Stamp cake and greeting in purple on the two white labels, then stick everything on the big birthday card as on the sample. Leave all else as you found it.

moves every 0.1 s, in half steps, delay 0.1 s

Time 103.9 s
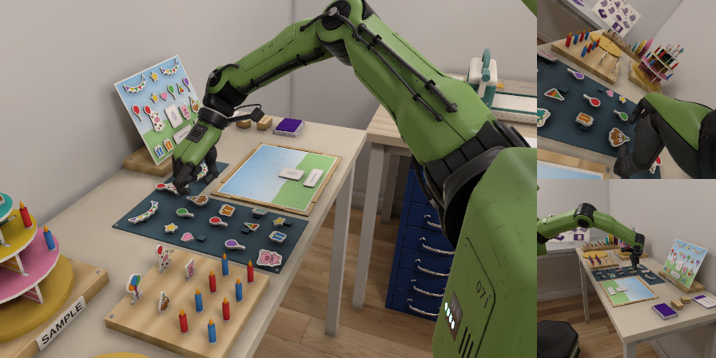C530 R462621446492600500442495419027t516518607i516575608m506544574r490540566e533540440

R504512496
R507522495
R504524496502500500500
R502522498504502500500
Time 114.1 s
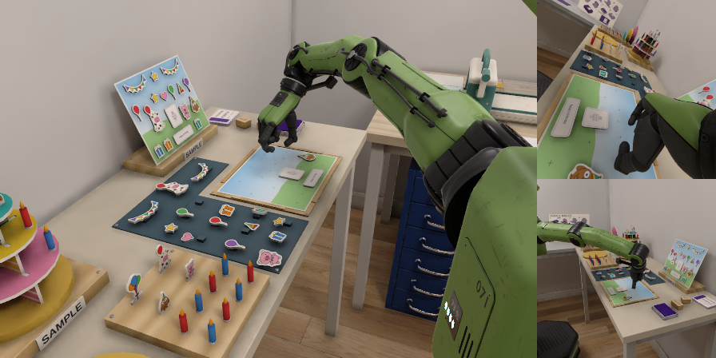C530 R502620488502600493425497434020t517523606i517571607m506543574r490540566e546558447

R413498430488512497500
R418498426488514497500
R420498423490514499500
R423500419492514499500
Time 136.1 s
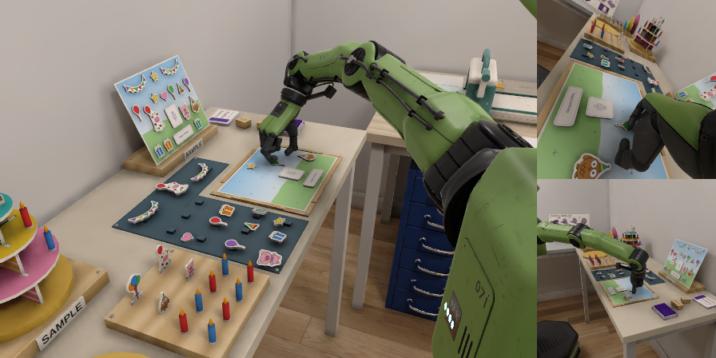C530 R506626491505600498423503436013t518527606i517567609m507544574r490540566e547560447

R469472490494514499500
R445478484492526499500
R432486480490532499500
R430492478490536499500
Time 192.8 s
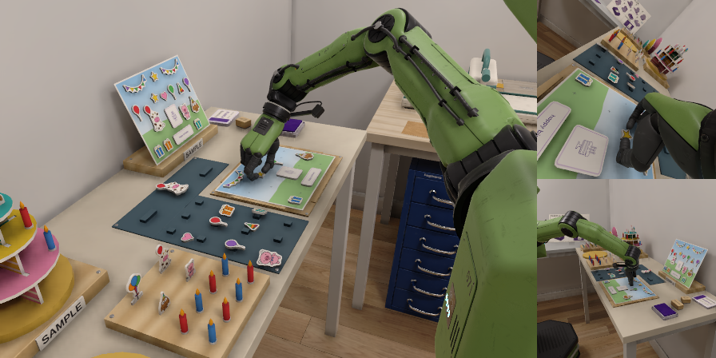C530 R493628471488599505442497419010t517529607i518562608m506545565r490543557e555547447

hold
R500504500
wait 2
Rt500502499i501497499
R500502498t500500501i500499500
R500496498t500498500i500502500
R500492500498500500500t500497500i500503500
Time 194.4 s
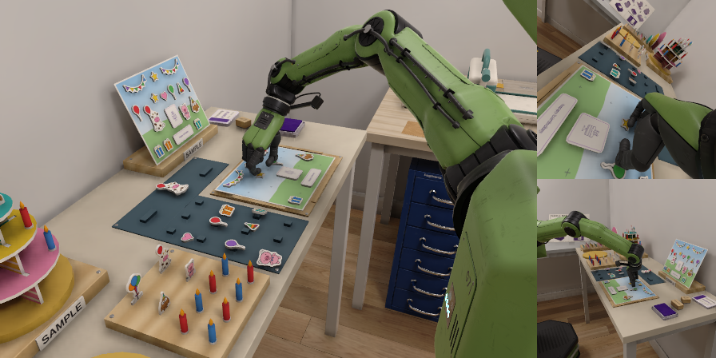C530 R495627477494599508442503418013t517527606i517567608m506543573r490540565e551547446

hold
R500504500
hold
R500506500
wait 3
R500496500
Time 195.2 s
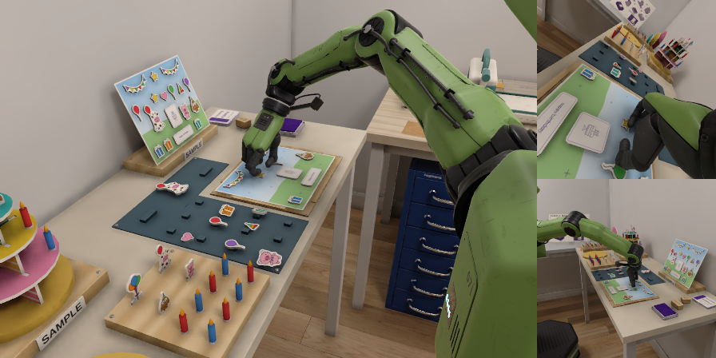C530 R495627476494599509442504418013t517527606i517566607m506543574r490540566e551547446

R500486500498500500500
R498476500496498500500
R495470493496500500500
R479474475494504501500
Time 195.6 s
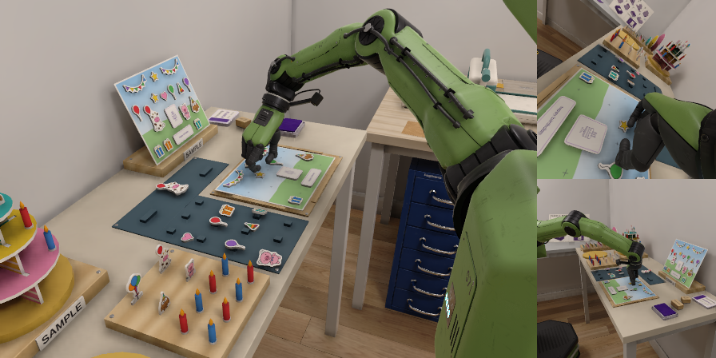C530 R495624476494600507443502418013t517527606i517567608m506543574r490540566e551547446

R463480454492510501500
R451484436492516501500
R444488423492518501500
R445494415494520501500
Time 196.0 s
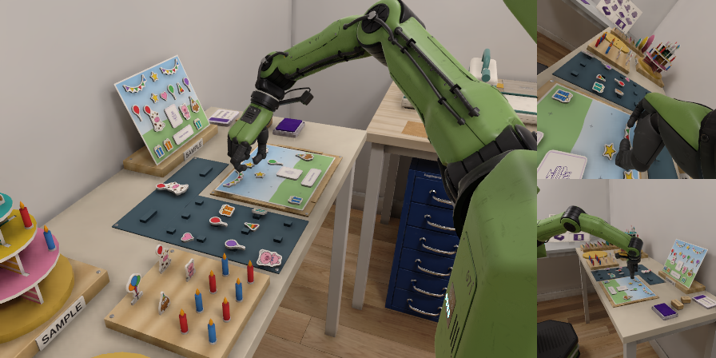C530 R486620466494600502436498423013t517527606i517567608m506543574r490540566e551542445

R450498410496522502500
R454500408496524502500
R462500405496524504500
R470504406498524504500
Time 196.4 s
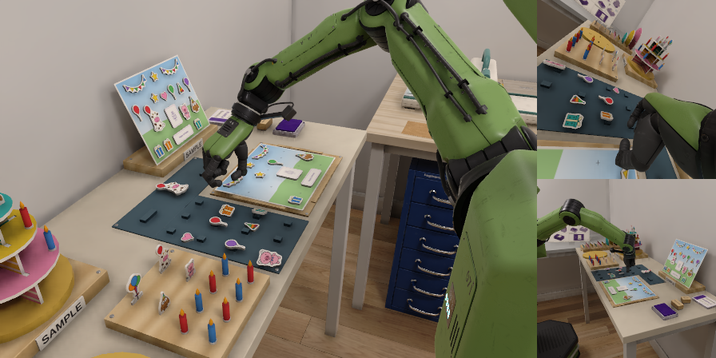C530 R476620447494600500424495435013t517527606i517567608m506543574r490540566e551535442

R478506409500524504500
R486506424500520504500
R494504443500516504500
R499504470
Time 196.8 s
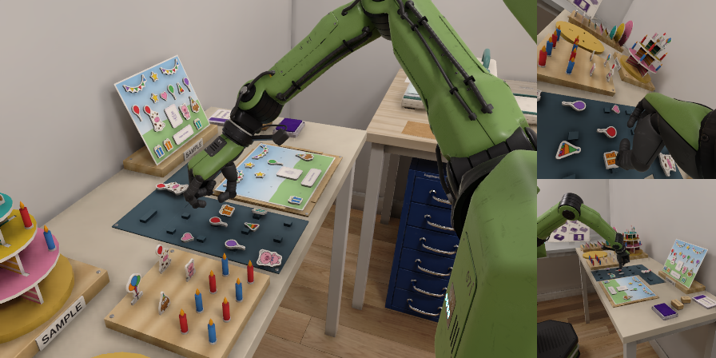C530 R471621430491600501415493447013t517527606i517567608m506543574r490540566e551530440

R501502490
hold
hold
R504502496496502498500t500497500i500503499
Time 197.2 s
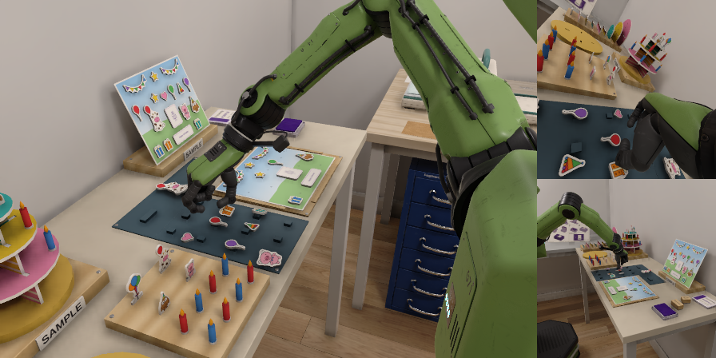C530 R471621427491600501414493449013t517527606i517567608m506543574r490540566e551529439

R509508495494502495500
R509514495496502496500
R506520499500504498500i500501500
R502522498504504498500
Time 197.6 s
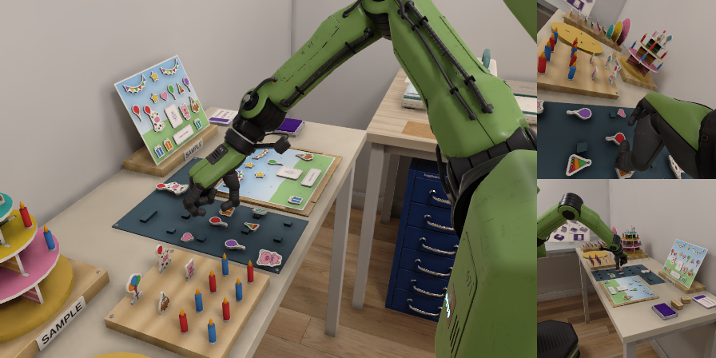C530 R473623427493600499413493451018t517524606i517570607m506543574r490540566e551530440

R500520498506504499500
R500514500506504499500
R500510500
R500506500
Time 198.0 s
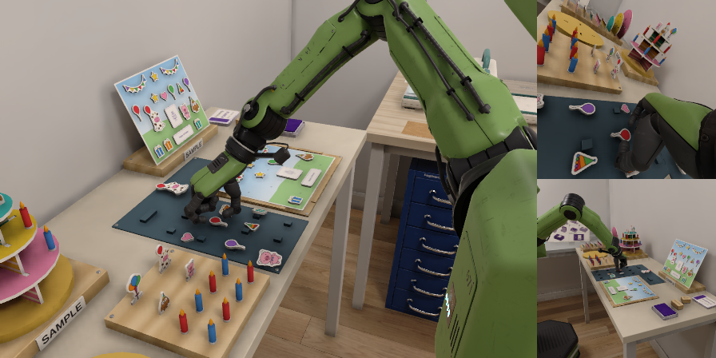C530 R473627427494600503412496453018t517524606i517570607m506543574r490540566e549530439

hold
hold
Rt500504500i500496500
Rt500505500i500495500
hold
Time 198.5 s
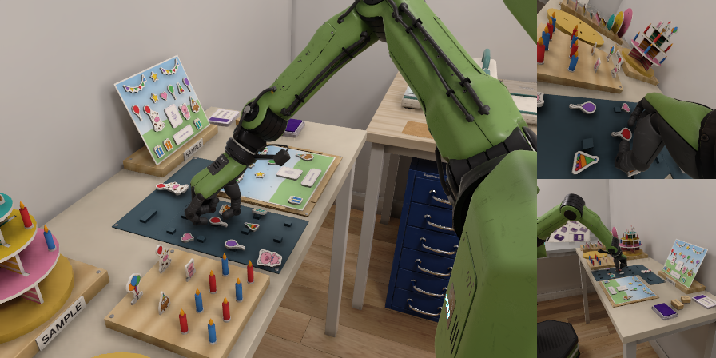C530 R473628427494600503412496453015t517526606i517568607m506543574r490540566e548530439

Ri500495500
Rt500501500i500495500
Rt500502500
Rt500503500i500495500
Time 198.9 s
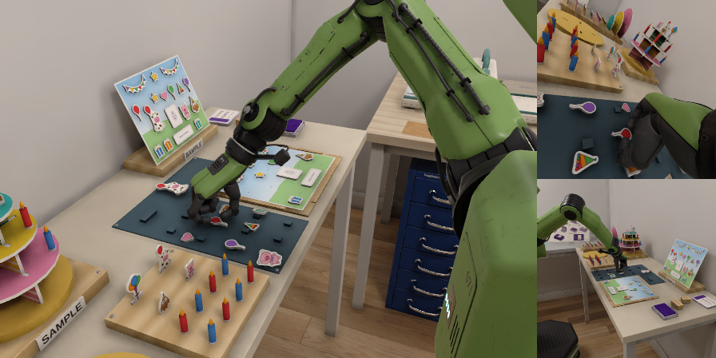C530 R473628427494600503412496453009t517530606i518562608m506543574r490540566e548530439

Rt500499500i500499500
Rt500501498i500497498m500500499r500500499
Rt501503498i501496498m500500497r500500497
Rt501505498
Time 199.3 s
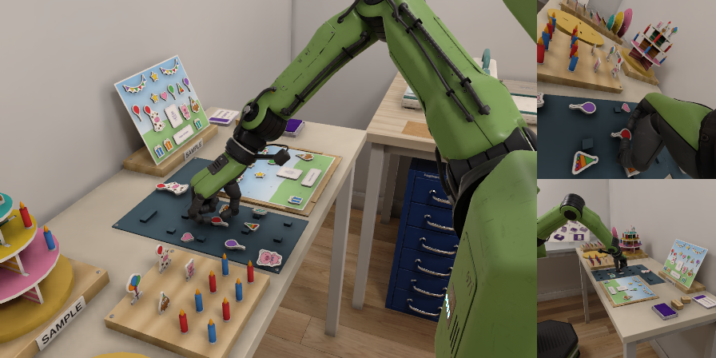C530 R473628427494600503412496453008t517529606i518561608m506543573r490540565e548530439

Rm500500497r500500497
Ri501495498m500500497r500500497
Rm500500497
Rm500500497r500500497
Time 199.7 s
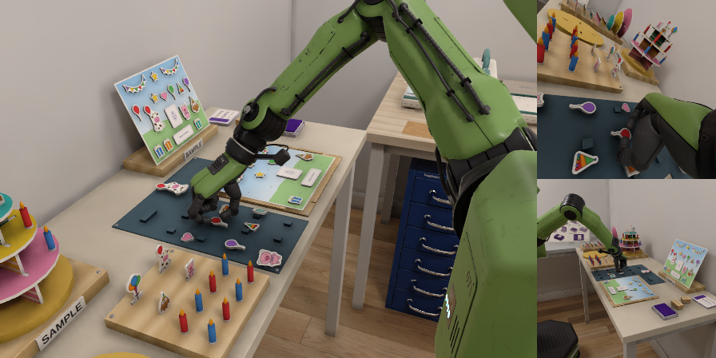C530 R473628427494600503412496453008t518530607i518562608m506544569r490540561e548530439

hold
R500490498t499503498m500500497r500501498e498488500
R500474498e498472500
R500460500e498460500
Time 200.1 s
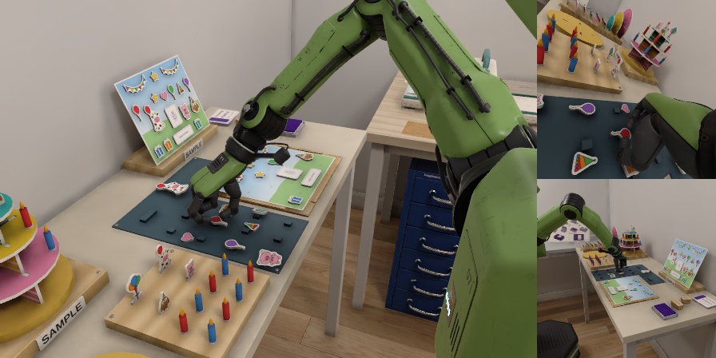C530 R473626427494600503412496453008t518530607i518562608m506544566r490541558e548530439

R500456500m500501499r500501499e500456500
R500462500e498460500
R500478500e498474500
Re498490500
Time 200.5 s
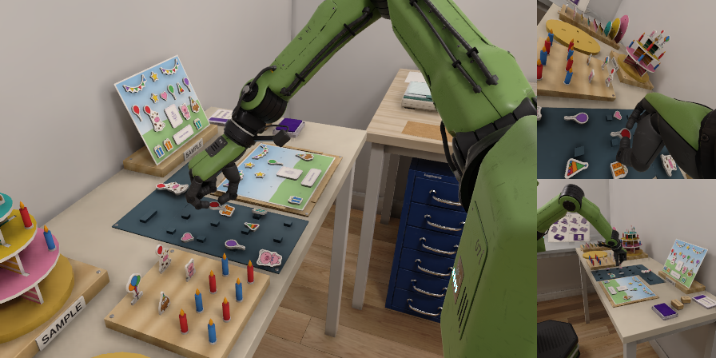C530 R473618427494600503412496453008t518530607i518562609m506544564r490542557e548521439

hold
R500500500
hold
hold
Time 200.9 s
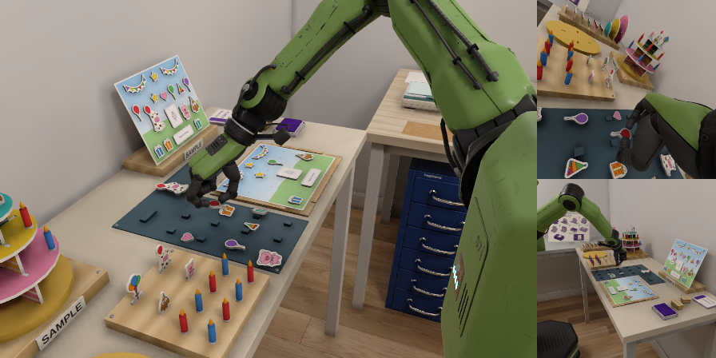C530 R473618427494600503412496453008t518530607i518562609m506544564r490542557e548520439

R504502515500496500500
R510504537496490500500
R519508563494484499500
R527510582492480499500
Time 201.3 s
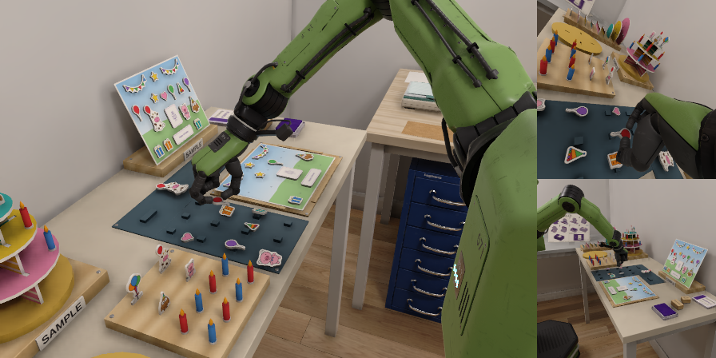C530 R474618432494600501414495449008t518530607i518562609m506544564r490542557e550522441

R537510587494478499500
R543510583496478502500
R545512569498482502500
R538514553500486500500
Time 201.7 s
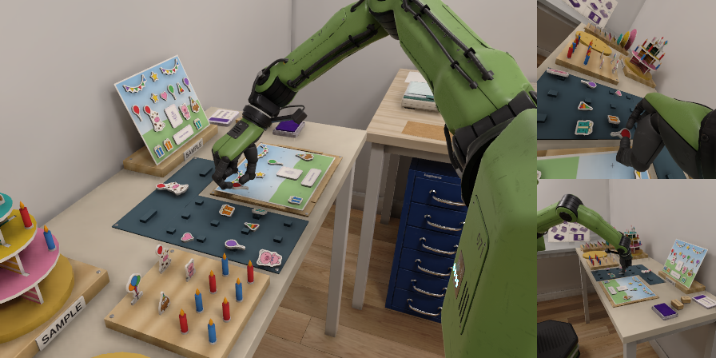C530 R483620449493600496423492437008t518530607i518562609m506545564r490542557e555531445

R523510531500492498500
R509504511
hold
hold
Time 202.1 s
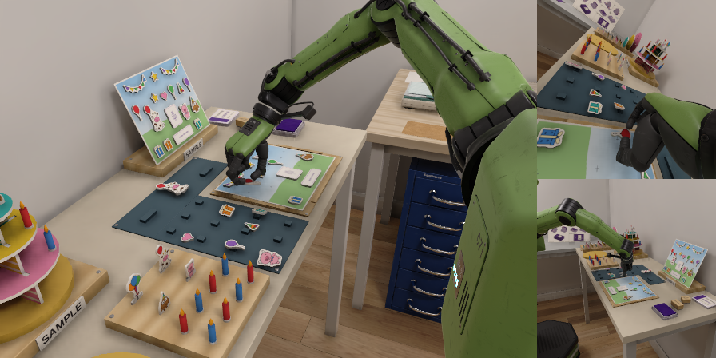C530 R487622455494600495426492433008t518530607i518562609m506545564r490542557e557535447

R498502500
R498510500502504500500
R496518498504506500500
R498520498504506500500
R498518500504504500500
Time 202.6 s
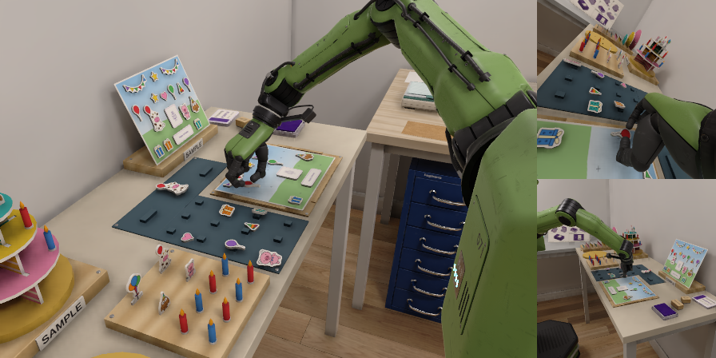C530 R487624454494600497425493435008t518530607i518562609m506545564r490542557e557535447

R500514500504502500500
R500512500504502500500
R500506500
R500504498
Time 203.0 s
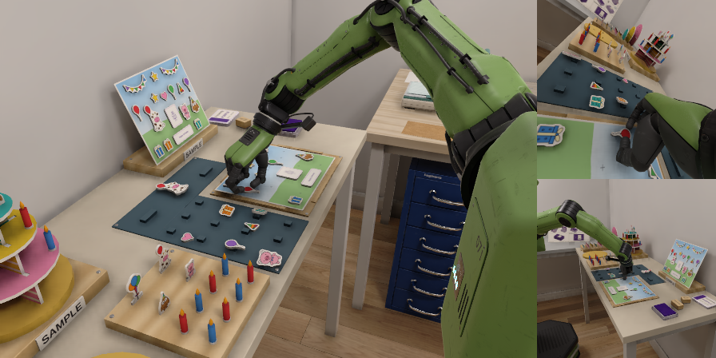C530 R487627455494600500423495436008t518530607i518562609m506545564r490542557e557536447

R500502498502500500500
hold
R500502500
hold
hold
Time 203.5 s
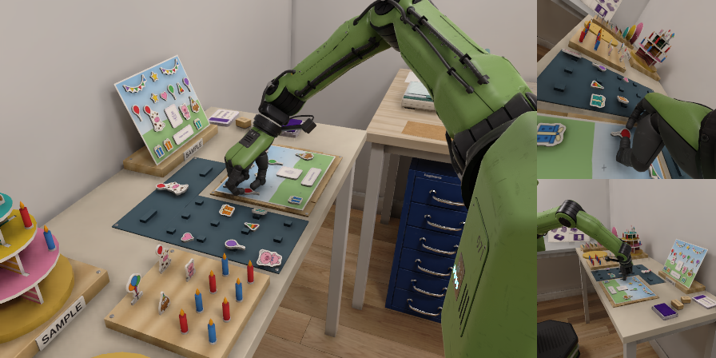C530 R487628454493600501423495436008t518530607i518562608m506545564r490542557e556536447

R500500500t500501499i500497498
R500498500t500501500i500499500
R500494500498500500500t500498500i500502500
R500488498t500497500i500503500
R498488496498500502500t500497500i500504500
R493490493500500504500t500499500m500499505r500499504
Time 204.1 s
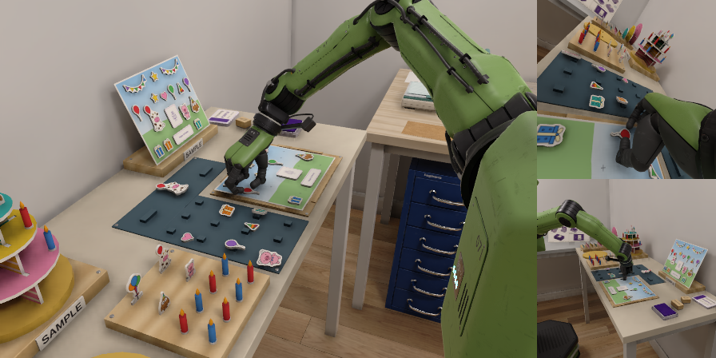C530 R487627454494600500423495436011t518529607i518564608m506545564r490542557e557536447

R485498488503504508500m500500506r500498506
R480502484507508513500m500500506r500498506
R485504486507506511500m500500505r500499505
R494506495
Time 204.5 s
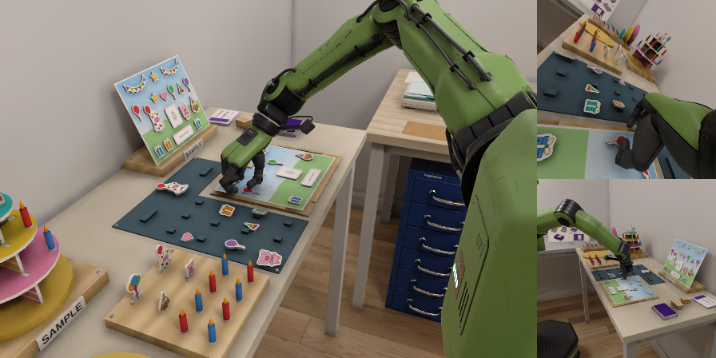C530 R484626452488599502422492438013t518528607i518566608m506544570r490540563e559536447

R500506500502502500500m500500502
R500504500m500500501
R500502498502500500500i499500499
R500504498
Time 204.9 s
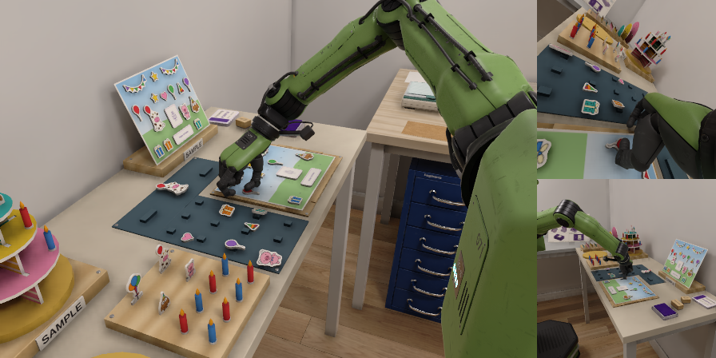C530 R483627452486599504421492440012t518528607i518566608m506544574r490540566e559536447

R500504500
hold
R500504500
R500506500502502500500
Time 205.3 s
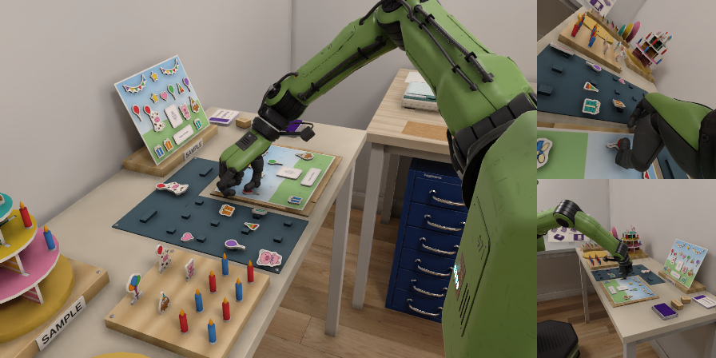C530 R483627452486599505421492439012t518528606i517566608m506544574r490540566e559536447

hold
hold
Rt499499501
Rt499499502
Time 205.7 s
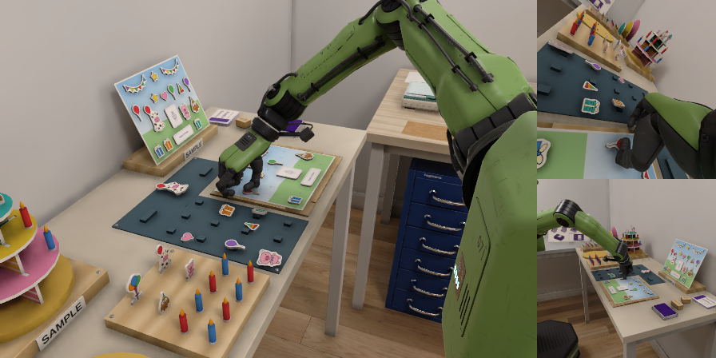C530 R483628452486599506420493440011t517529605i517566608m506544574r490540566e559536447

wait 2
Rt500498502
R502502500
R502490498e502486500
R502472498t501498502e502470500
R502454500e502458500
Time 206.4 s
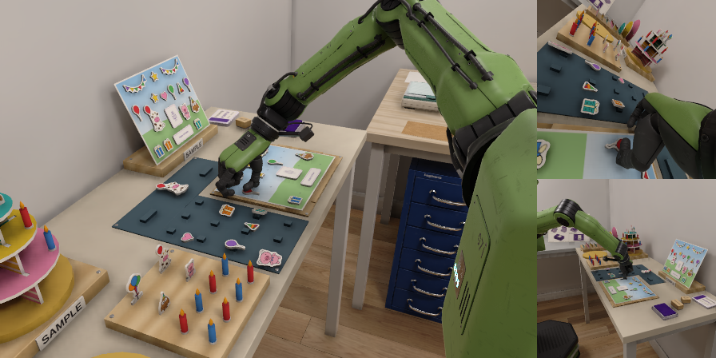C530 R483627452486599506420493440012t517528607i517566608m506544574r490540566e559535447

R502444498t500500499e500452500
R502444498t500501499e500452500
R502450500e500454500
R502462500e498456500
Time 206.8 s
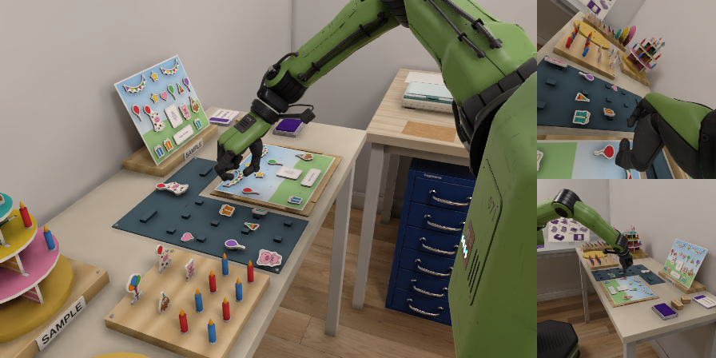C530 R483616452486599505421492440013t517527607i517566608m506544574r490540566e559525447

hold
R502496498
hold
hold
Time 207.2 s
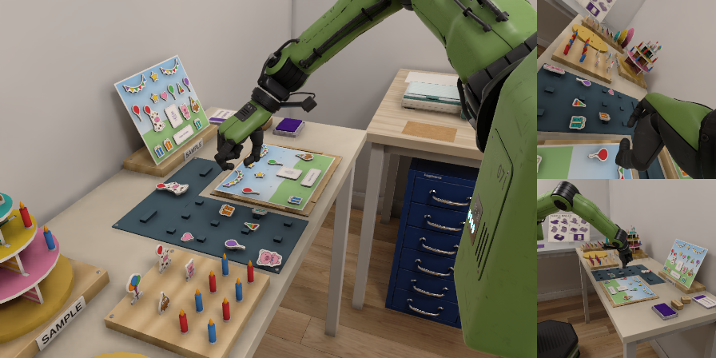C530 R483612452486599506420492440012t517528607i517566608m506544574r490540566e559520448

hold
R497500492498508500500t500497500i500503500
R492506483496518500500t499492501i499507500
R491510477494528499500i499507500
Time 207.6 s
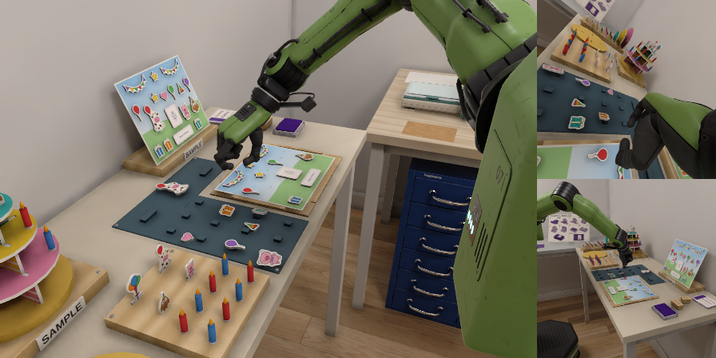C530 R483612451486599506419492442013t517527607i517567608m506544574r490540566e559520448

R491512473492532499500t499496500
R493514471492534499500t500499499
R495514469494534499500
R497512470494536501500
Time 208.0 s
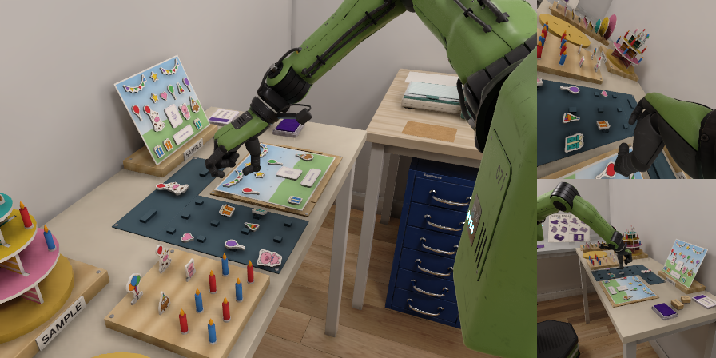C530 R481614446488599503408490461023t517521607i516574608m506544574r490540566e560520448

R499512470492536501500
R499510472492534501500
R501510472492534501500
R505508470492534501500
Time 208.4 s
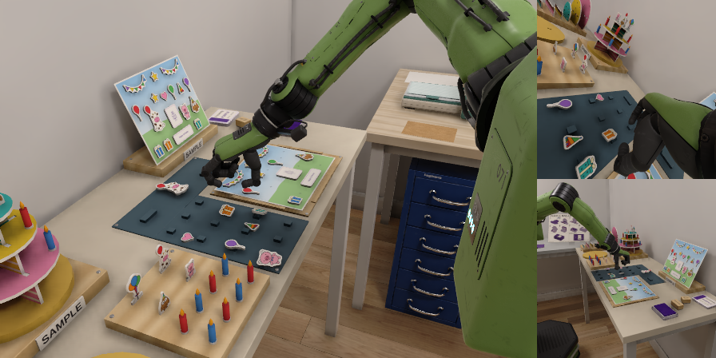C530 R480617440488599501402488487023t517521606i516574608m506544574r490540566e561521448

R509508471494536499500
R511508473494536499500
R513508473494534501500
R517510474492534501500
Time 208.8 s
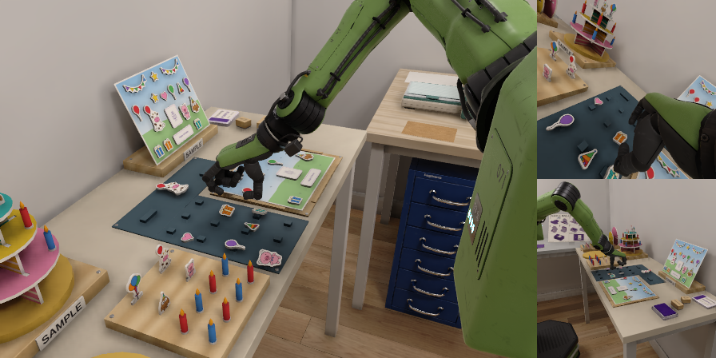C530 R482619434488599499402488513023t517521606i516574608m506544574r490540566e558520447

R523512474492534501500
R525512477492534499500
R525514479494532499500
R522512482496526500500
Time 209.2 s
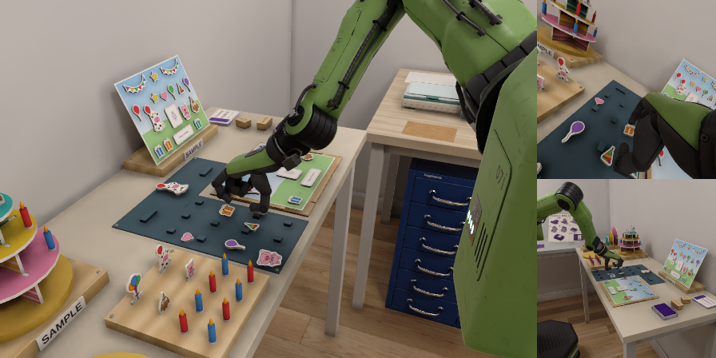C530 R486621428486599496408489538023t517521606i516574608m506544574r490540566e554519447

R517510488496518502500
hold
R502502498
R500502498500500500500
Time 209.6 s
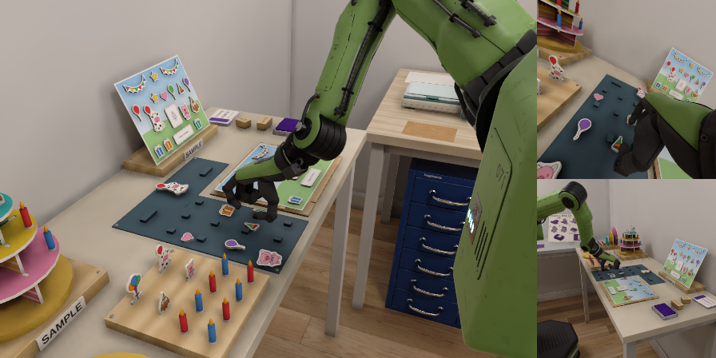C530 R490623426486599495415490551023t517521606i516574608m506544574r490540566e550519446

hold
hold
R500512496498502496500
R503526492497504492500
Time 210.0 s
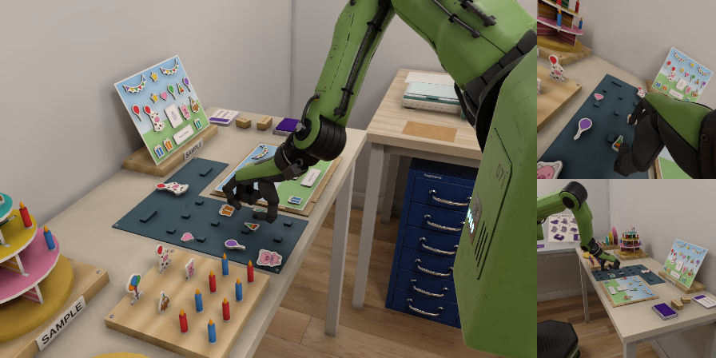C530 R490623426486599495415490551023t517521606i516574608m506544574r490540566e549519445

R501528492499504492500
R500522496499502494500
R500516500500500496500
R500510500500500498500
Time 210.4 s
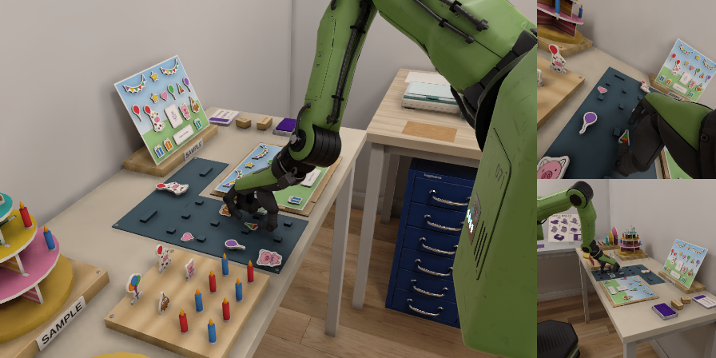C530 R490628424491599494416496553023t517521606i516574608m506544574r490540566e539518442

R500506500
R500504500500500500500
hold
hold
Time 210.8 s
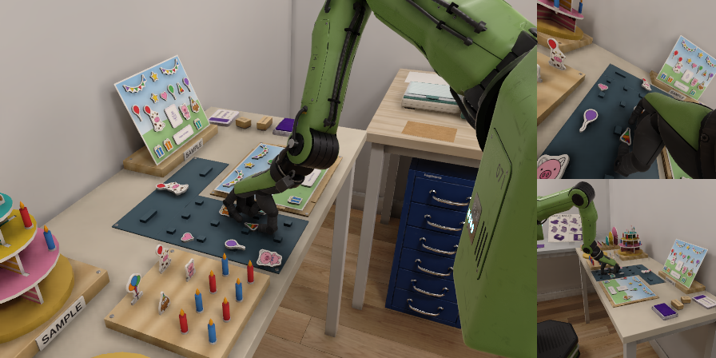C530 R490630425493600494416497554023t517521606i516574608m506544574r490540566e537518441

hold
Rt500505500i500495500
hold
Ri500495500
Ri501495500
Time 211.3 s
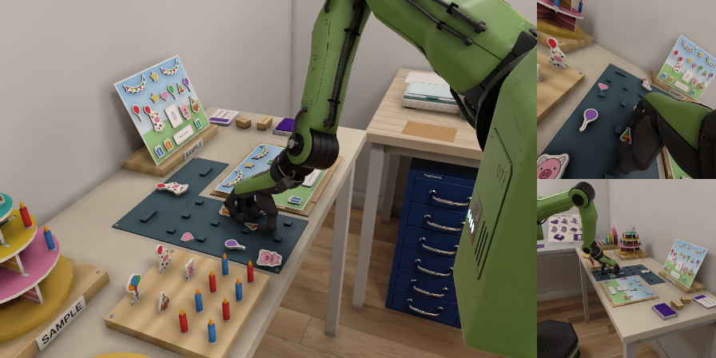C530 R491630425493600494416497554018t517524607i517570608m506544574r490540566e537518441

Rt500501500i500495500
Rt501502500i501495500
Rt500499500i500499500
Rt500501499i500498499m500500499r500500499
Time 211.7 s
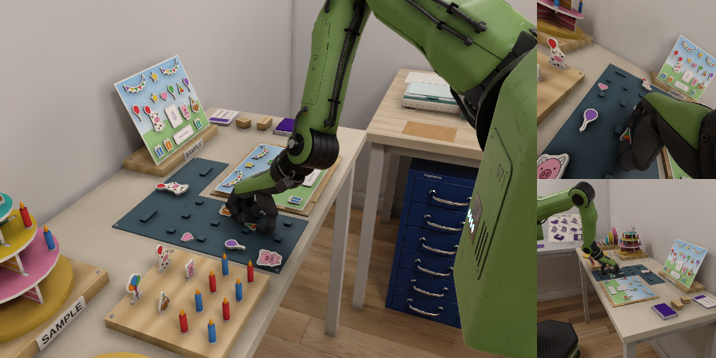C530 R491630425493600494416497554014t517526607i517565608m506544574r490540566e537518441

Rt500503498i501497498m500500497r500500497
hold
Rt500504499i501496499m500500497r500500497
Rm500500497r500500497
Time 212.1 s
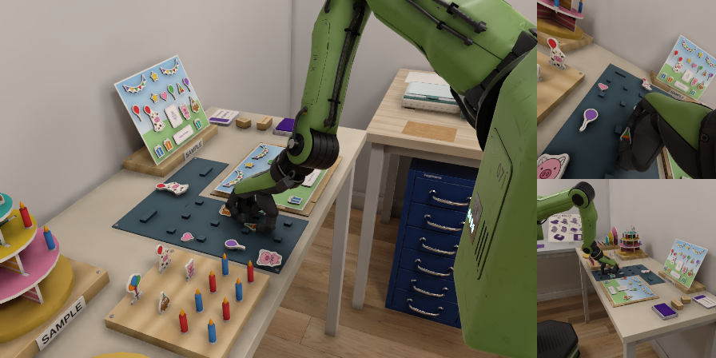C530 R491630425493600494416497554014t517526606i518566608m506544571r490540563e537518441

Rm500500497
Ri500495498m500500497r500500497
hold
R500496500m500500497r500501498
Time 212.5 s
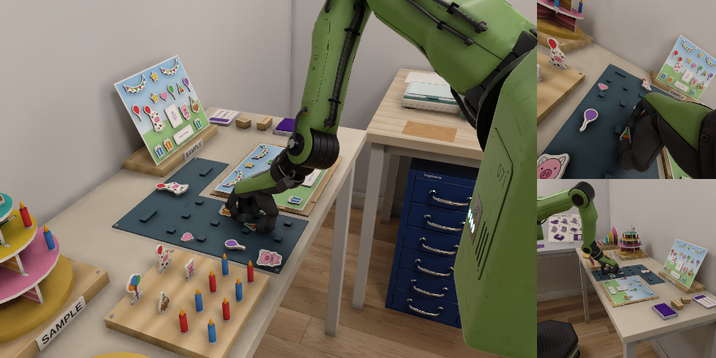C530 R491630425493600494416497554013t517527607i518566608m507544568r490540560e537518441

R500488500500498504500
R500480500501498506500
R498472500501498508500m500501499r500502499
R486470515501496510500
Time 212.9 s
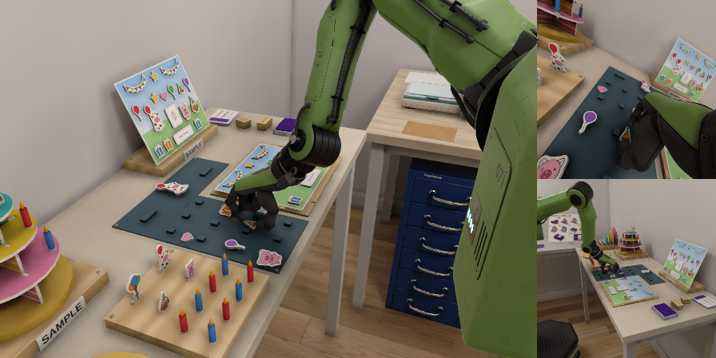C530 R491628425491599494415495553013t517527607i517566608m507544565r490541558e541518442

R467472541499494510500
R452478567497492510500
R450482587497490508500
R461486598496490504500
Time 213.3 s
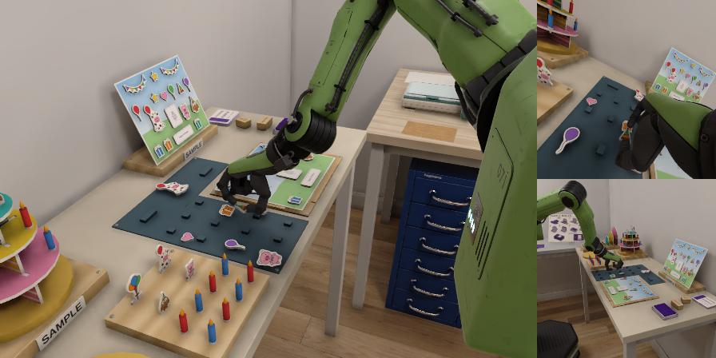C530 R484622432484599493414490549014t517527607i517566608m507545564r490543557e551518446

R476492604494490501500
R494496606494490499500
R512502606494490497500
R527502604494490495500
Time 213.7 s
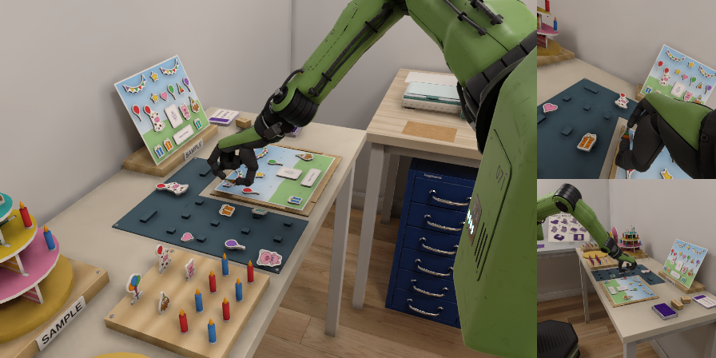C530 R479620454484598488410490543014t517527607i517566608m507545564r490543557e559522448

R537502601497492494500
R548500594497494494500
R556500589498494496500
R563500584498494496500
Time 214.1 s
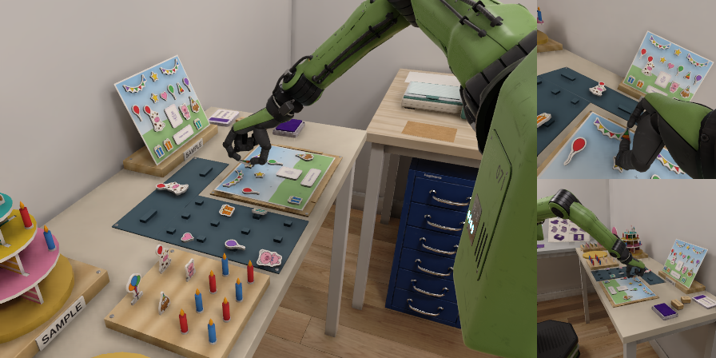C530 R487620475488598484407495538014t517527607i517566608m507545564r490543557e564527450

R568502578500496496500
R563502565500496496500
R553500548502498496500
R535498528
